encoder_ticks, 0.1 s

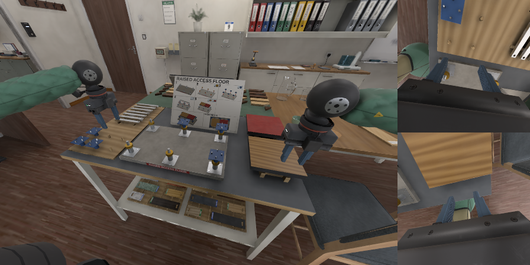R joints 101 62 -87 139 -77 94 -100, 499 -219 123, 0 0 -100, -3 -100 0, 42. L joints 112 86 -99 121 98 -99 -57, 570 527 129, 1 -1 -100, 100 -4 1, 68. Torso joints 520. Base. Camera 143 20 454, 78 17 -60, 21 -98 0
3196,2749,1064,3631,1170,3121,911,42,3318,3029,921,3424,3158,919,1402,68,520,0,0,2048

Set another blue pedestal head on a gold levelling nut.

3196,2749,1063,3631,1170,3121,911,42,3305,3086,934,3416,3138,904,1337,68,520,0,0,2048
